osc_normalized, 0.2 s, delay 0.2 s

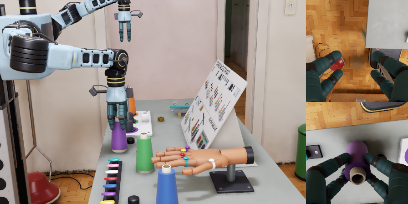R 384 -282 97, 0 0 -100, 11 99 0, 20, tips 19 -17 130, 19 19 130, -19 19 131, -19 -18 130. L 408 420 311, 0 0 -100, 0 -100 0, 50, tips 19 33 131, 19 -33 131, -19 -33 131, -19 33 131. Base. Camera 443 -1504 510, 5 96 -27, 100 -6 -3

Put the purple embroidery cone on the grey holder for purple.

[0.009, 0.064, 0.242, 0.000, 0.000, 0.000, 0.90, 0.000, 0.000, 0.000, 0.000, 0.000, 0.000, 0.000, 0.000, 0.000, 0.000, 0.000, 0.000, 0.000, 0.000, 0.000, 0.000, 0.000, 0.000, 0.11, 0.000, 0.000, 0.000, 0.000, 0.000, 0.000, 0.000, 0.000, 0.000, 0.000, 0.000, 0.000, 0.000, 0.000, 0.000]
